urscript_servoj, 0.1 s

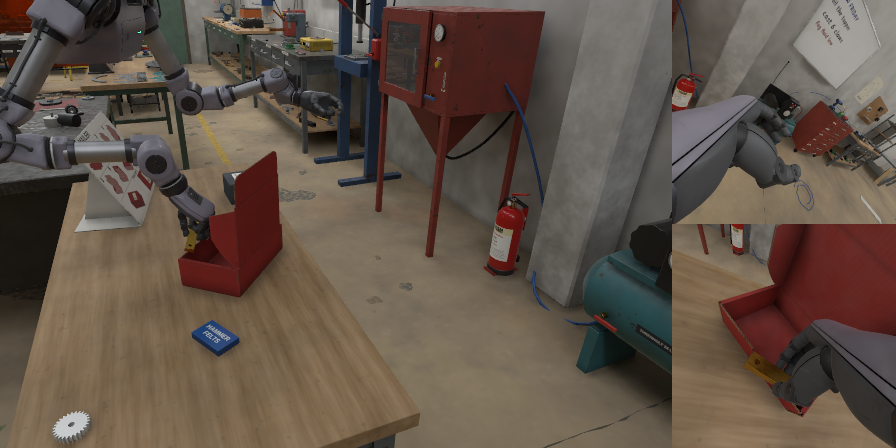R joints -39 23 128 20 -62 17, 229 -308 893, -25 16 -96, 97 0 -25, 16, tips 12 27 124, 21 58 124, 5 58 125, -12 43 56, -28 40 51. L joints 15 11 92 63 -45 30, 631 177 1077, 27 -93 -26, -96 -29 1, 44, tips 15 -17 124, 23 -76 125, 5 -76 125, -11 -40 66, -27 -38 60. Torso joints 598. Base. Camera 442 -1378 1447, 12 88 -45, 99 -13 1
servoj([-0.6889, 0.4008, 2.2275, 0.3420, -1.0884, 0.3007]) # right
rq_move(212) # right
set_thumb([0.012, 0.027, 0.124]) # right
set_index([0.021, 0.058, 0.124]) # right
set_middle([0.005, 0.058, 0.125]) # right
set_ring([-0.012, 0.043, 0.056]) # right
set_little([-0.028, 0.040, 0.051]) # right
servoj([0.2626, 0.1922, 1.6007, 1.1071, -0.7897, 0.5321]) # left
rq_move(138) # left
set_thumb([0.015, -0.017, 0.124]) # left
set_index([0.023, -0.076, 0.125]) # left
set_middle([0.005, -0.076, 0.125]) # left
set_ring([-0.011, -0.040, 0.066]) # left
set_little([-0.027, -0.038, 0.060]) # left
set_torso([0.598])
set_base([0.000, 0.000, 0.0000])

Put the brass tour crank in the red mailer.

servoj([-0.6766, 0.3467, 2.1649, 0.2218, -0.8515, 0.1654]) # right
rq_move(252) # right
set_thumb([0.016, 0.057, 0.114]) # right
set_index([0.021, 0.046, 0.119]) # right
set_middle([0.005, 0.043, 0.117]) # right
set_ring([-0.012, 0.043, 0.057]) # right
set_little([-0.027, 0.040, 0.051]) # right
servoj([0.2632, 0.1912, 1.6001, 1.1064, -0.7899, 0.5318]) # left
rq_move(139) # left
set_index([0.023, -0.077, 0.125]) # left
set_little([-0.027, -0.038, 0.059]) # left
set_base([0.000, 0.000, -0.0001])
